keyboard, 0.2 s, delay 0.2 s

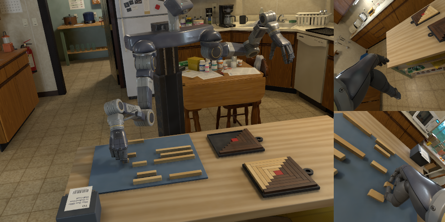R -230 680 1126, 4 100 1, 14 0 -99, 4, tips 18 33 106, 18 60 107, 6 44 70, -10 40 63, -21 39 57. L 566 412 1611, 0 100 0, -42 0 91, 96, tips 15 12 123, 21 -106 124, 4 -106 125, -13 -107 122, -28 -104 102. Base. Camera 696, -3 38 92, 100 8 0

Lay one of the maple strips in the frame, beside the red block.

R> r8 x3 middle 0 0 -1 ring 0 1 -1 little -1 0 -1
